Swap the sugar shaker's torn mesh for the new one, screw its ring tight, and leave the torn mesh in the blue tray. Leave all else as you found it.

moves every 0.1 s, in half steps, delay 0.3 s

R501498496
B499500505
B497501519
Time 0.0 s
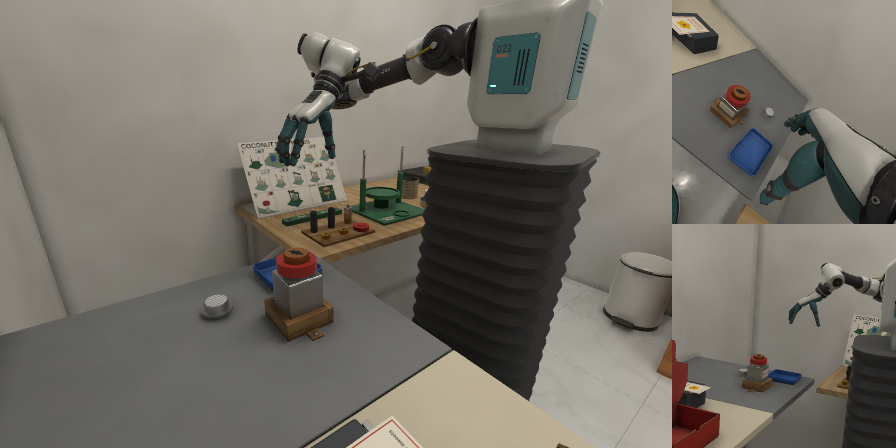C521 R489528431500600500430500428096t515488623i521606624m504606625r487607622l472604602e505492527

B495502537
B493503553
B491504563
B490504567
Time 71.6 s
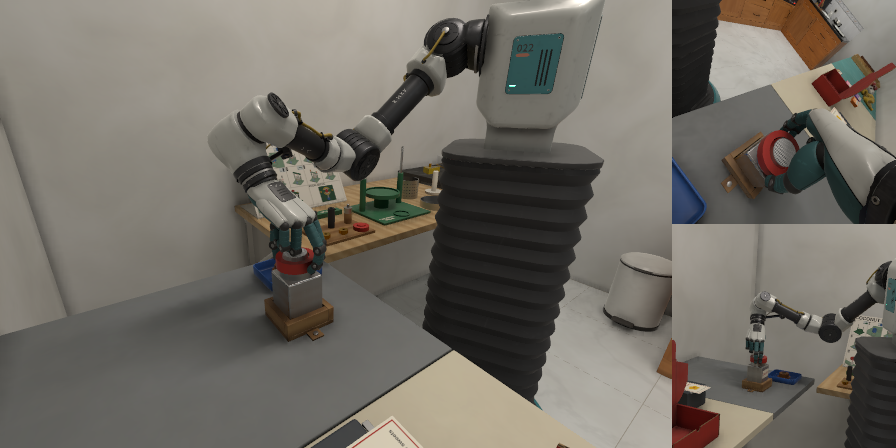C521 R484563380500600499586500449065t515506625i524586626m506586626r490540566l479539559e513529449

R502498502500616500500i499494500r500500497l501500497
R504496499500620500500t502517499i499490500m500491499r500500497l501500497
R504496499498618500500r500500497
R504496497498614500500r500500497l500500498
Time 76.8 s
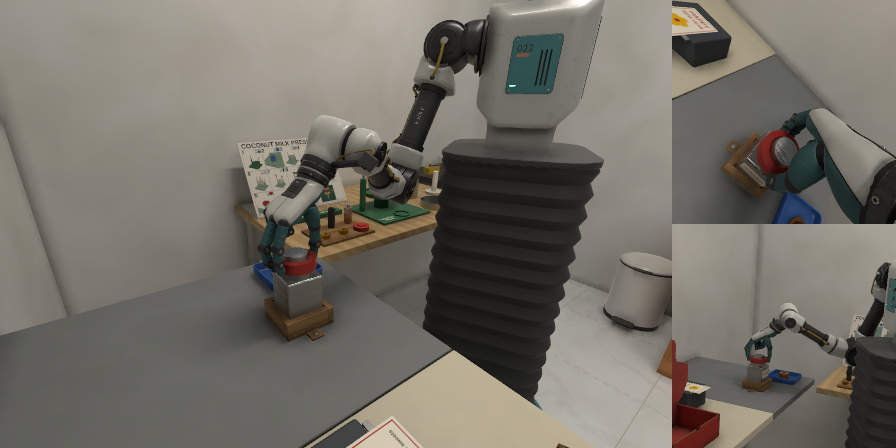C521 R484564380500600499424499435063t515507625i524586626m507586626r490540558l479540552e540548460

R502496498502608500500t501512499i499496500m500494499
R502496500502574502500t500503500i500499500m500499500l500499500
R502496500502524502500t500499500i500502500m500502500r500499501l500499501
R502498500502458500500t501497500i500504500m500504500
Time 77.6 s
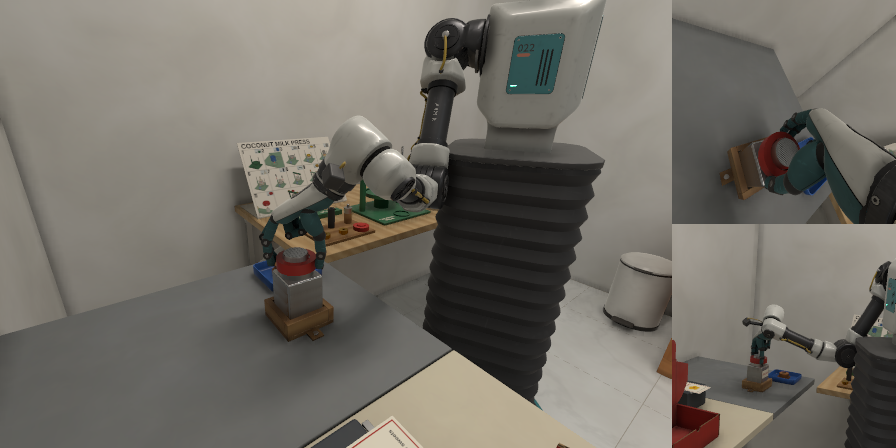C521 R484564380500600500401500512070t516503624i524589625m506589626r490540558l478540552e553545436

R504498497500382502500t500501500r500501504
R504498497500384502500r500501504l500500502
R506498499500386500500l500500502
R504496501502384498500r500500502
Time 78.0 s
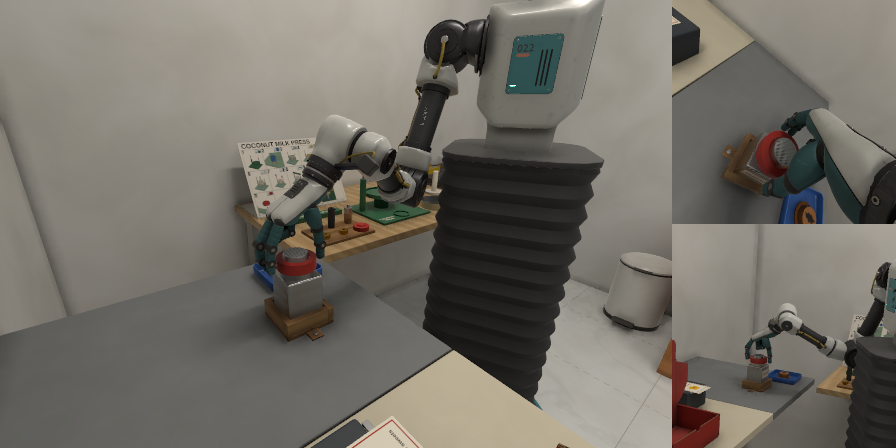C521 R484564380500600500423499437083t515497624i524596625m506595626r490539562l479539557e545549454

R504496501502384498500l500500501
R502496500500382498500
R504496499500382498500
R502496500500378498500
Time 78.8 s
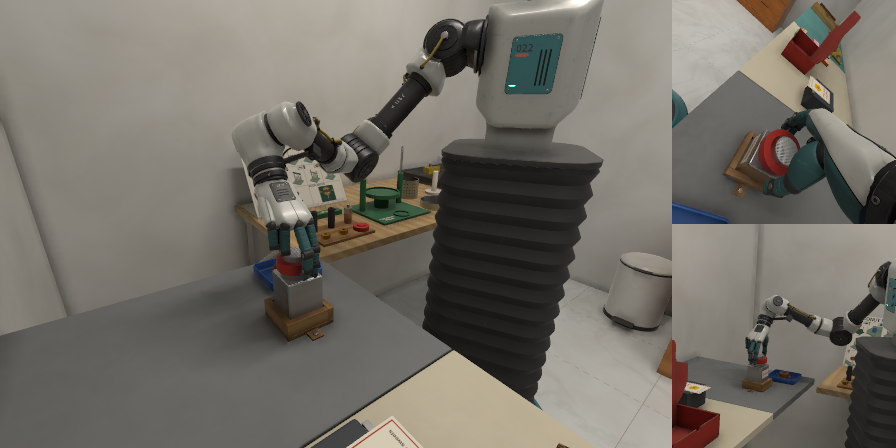C521 R484564380499600500564501423082t515498624i524596625m506595626r490540566l478539559e514533461

R502494502500502500500t500502500i500501500m500500499
R502496502500508500500t500509500i500498500m500498499r500500498l501501498
R502496502t501516500i499494500m500495499r500500497
Rt502516499i499492500m500493499l501500497
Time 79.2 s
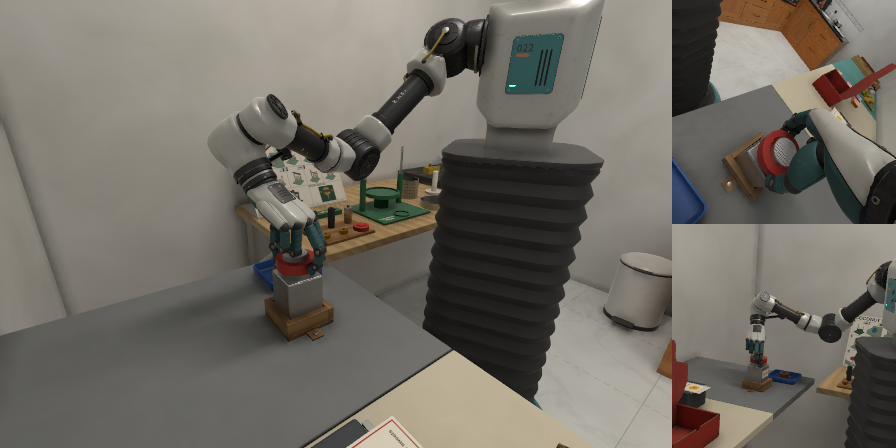C521 R484564380500600500586500448065t515506625i524586626m506586626r490540566l478539559e513529448

Rt502517499i499490500m500490499r500500497l500500498
Rr500500497l500500498
Rr500500497l500500498
R502496502500526500500r500500497l500501498
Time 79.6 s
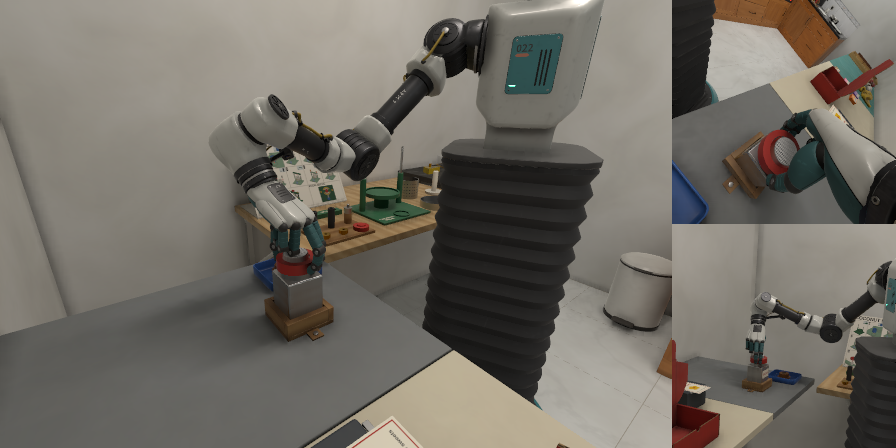C521 R484564380500600500584500446063t514508625i524587626m506586625r490540563l479540556e513529449

R502496502500570502500t502518499l500501498
R502496502500604502500r500501497l500501498
R502496502498618500500
R502496502498620498500
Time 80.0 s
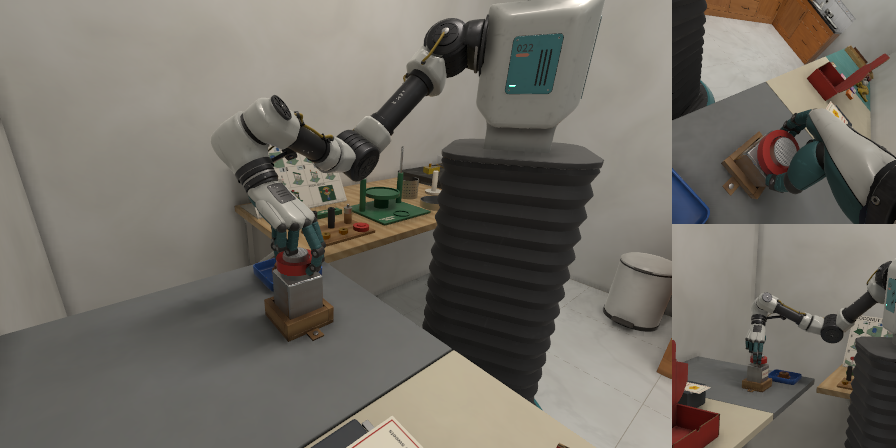C521 R484564380500600500578500437063t515507625i524586626m507585625r490540559l479540554e513530451

R502496500498616500500r499501499l500501499
R504496499500616500500
R504496499500612500500
R502496500500610500500r500502499l500500499
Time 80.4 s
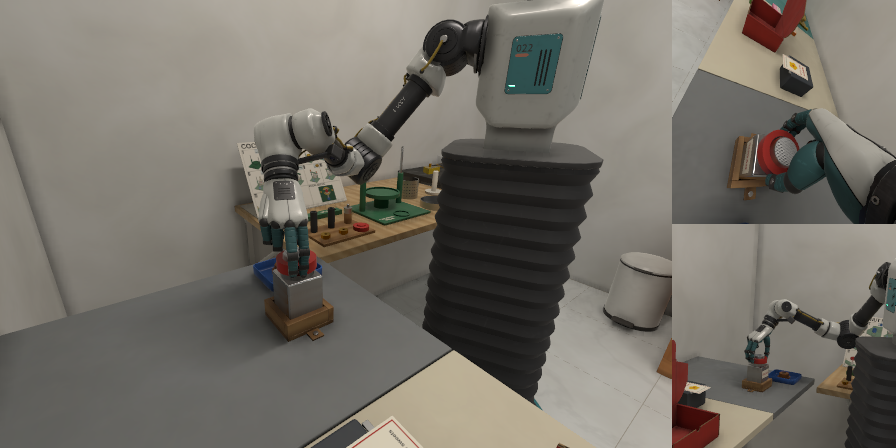C521 R484564380500600500511500401063t515508625i524586626m507586625r491541557l479541552e517536468

R502496498500612502500
R502496498500616502500
R502496498502620502500
R502496500502620500500
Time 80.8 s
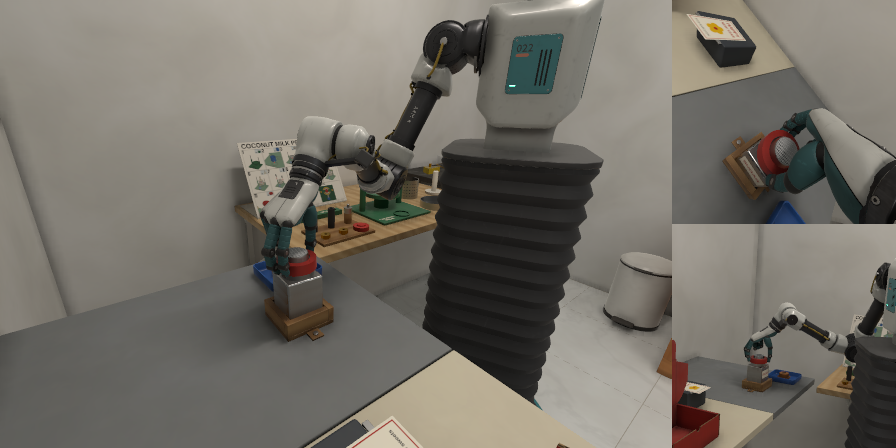C521 R484564380501600499440500420063t515507625i524586626m506585625r490543556l478542551e534546465

R502496500502620500500
R502496500502610502500t501513499i499494499m500495499
R502496498502580502500t500504500i500498500m500498500
R502496500502530502500t500499500i500502500m500501500
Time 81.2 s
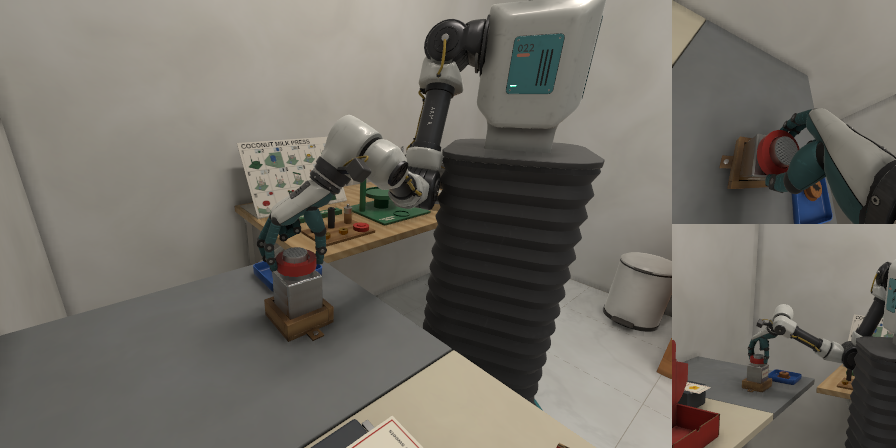C521 R484564380501600499401501488063t515507625i524586626m506585625r490543556l478542551e551548446

R502496500502464500500t501497500i500504500m500504500
R502496500502412500500t502496500i500506500m500507500
R502496502502384502500t501492500i500507500m500510500r500499502l500499501
R502496502500378502500t500494500i500506500m500506500r500498506l501498505
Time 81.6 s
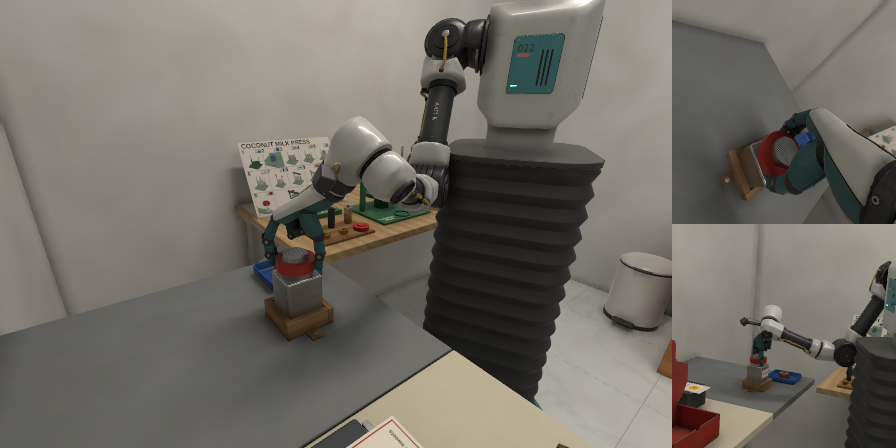C521 R484564380500600499404500529066t514505624i524587626m506586625r490543556l478542551e552544434

R504498501500378502500t500497500r500498504l501499504
R504498499500380500500r500498506l501499506
R504498499500384500500t500501500r500499505
R504496499500386500500l500499504
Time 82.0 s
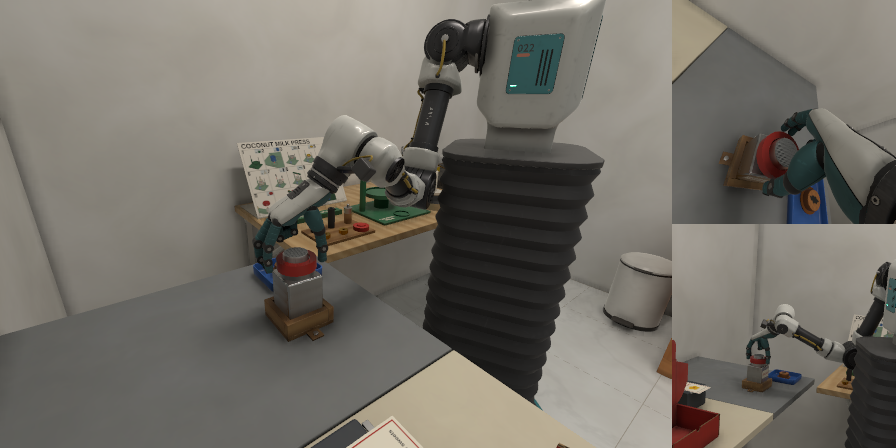C521 R484564380499600500411499455082t515497624i524595626m506595625r490542559l478540554e549549448

R504496499500386500500r500500502
R504496501500384500500r500500501
R502496500500382498500r500500501
R502496500502382498500
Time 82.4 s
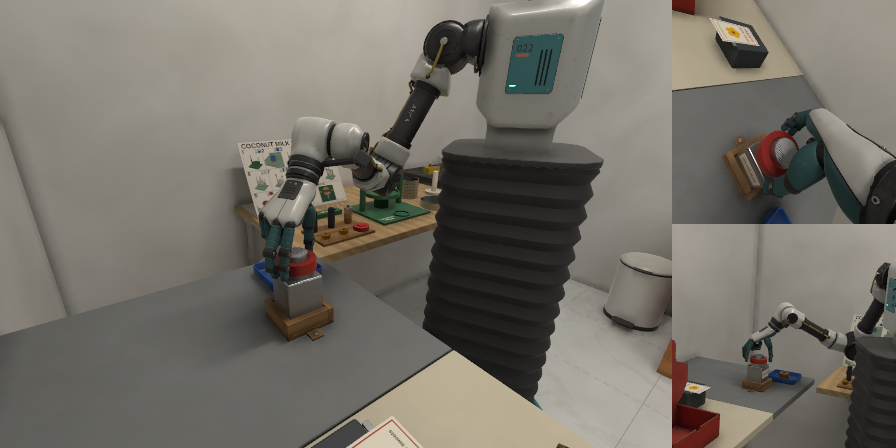C521 R484564380499600500468500405082t515498625i524595626m506595625r490540565l479539559e531545466

R502496500500382498500
R502496500500380500500t500501500i500499500m500499500
R504494499500402500500t500511500i500489500m500488500
R506494499500440498500t500511500i500489500
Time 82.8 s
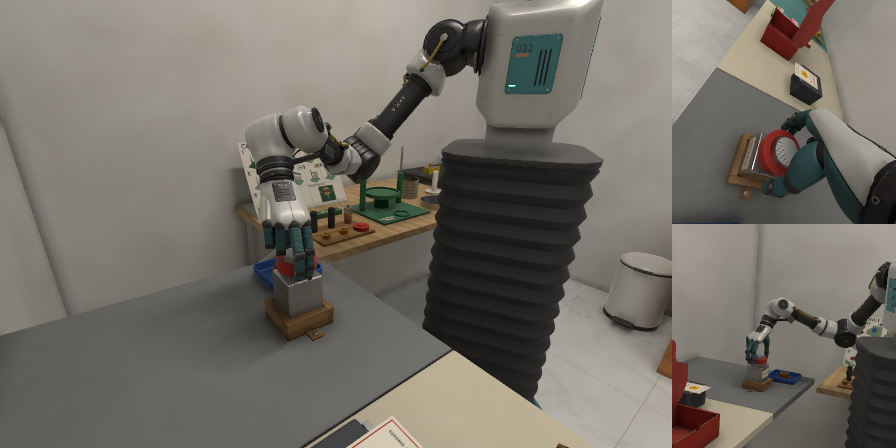C521 R484564380499600500545501411082t515498625i524595626m506595625r490540566l478539559e515535466

Rt500511500i500489500m500488500
R503496504500502500500t500499500i500501500m500499500
R503496504500538502500t500506500i500498500m500497499r500500499l501500499
R500498502500580500500t501513500i499495500m500494499r500500497l501500497
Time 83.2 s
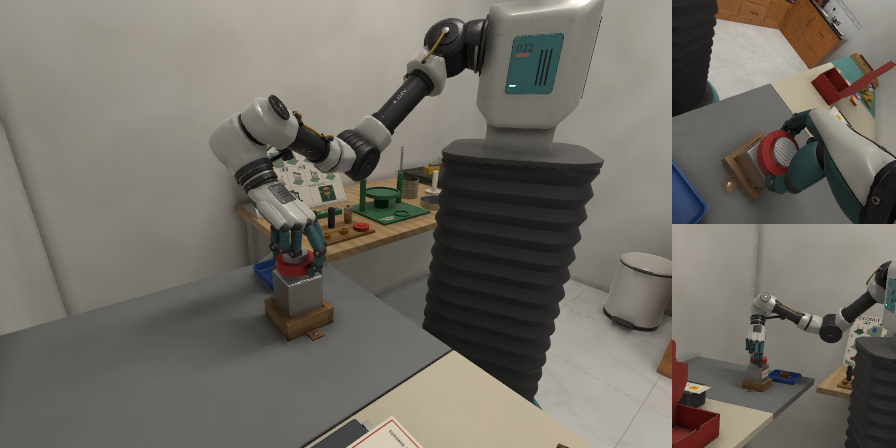C521 R484564380500600499586500448065t515506625i524586626m506586626r490540566l478539559e513529449

R500496502500610500500t502518499i499492499m500491498
R502496502500620498500i499492500r500500497l501500497
R504496499498620500500t501517499i499490500m500490499r500500497l501500497
R504496499498618500500r500500497
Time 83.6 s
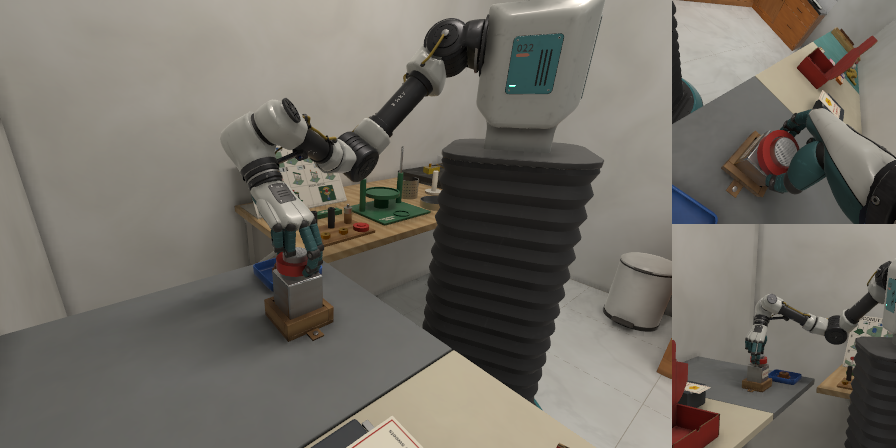C521 R484564380499600500564500423063t515507625i524586626m506586625r490540564l479539558e513531456

R504496499498616500500r500500497l500500498
R502496498498614500500t502517499r500500497l500500498
R502496498498612500500
R502496498500614500500
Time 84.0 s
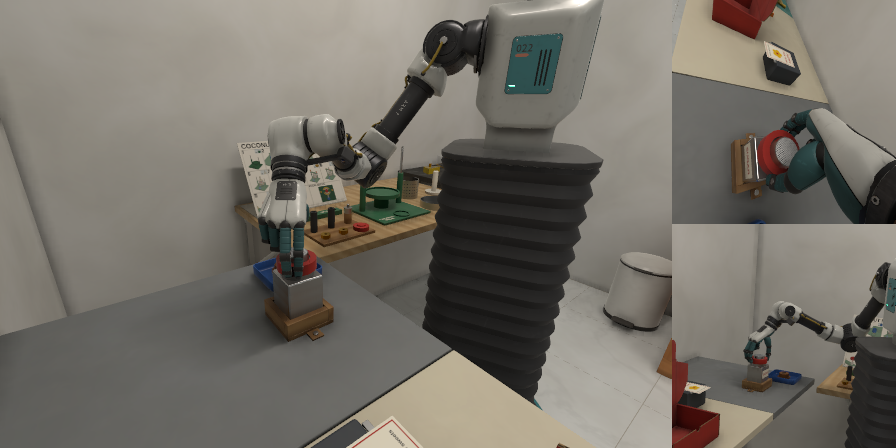C521 R484564380500600500490500401063t515508625i524586626m506585626r490540560l479539554e521539470

R502496500500616500500r500501499l500501499
R502496500500618502500
R502496500500620502500
R502496498502622500500r499501499l500501499
